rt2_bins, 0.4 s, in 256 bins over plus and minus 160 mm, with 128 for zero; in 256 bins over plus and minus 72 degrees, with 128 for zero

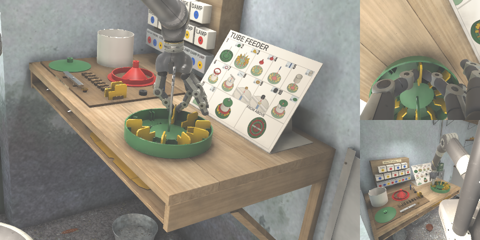R 711 102 912, 10 -1 -99, 99 -12 10, 4, tips 0 -13 176, 30 94 177, 0 13 178, -30 99 175. Camera 703 -1223 1433, 2 92 -40, 100 2 10

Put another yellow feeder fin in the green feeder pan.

0 98 155 162 128 127 101 243 128 127 128 128 139 122 128 128 128 128 138 122
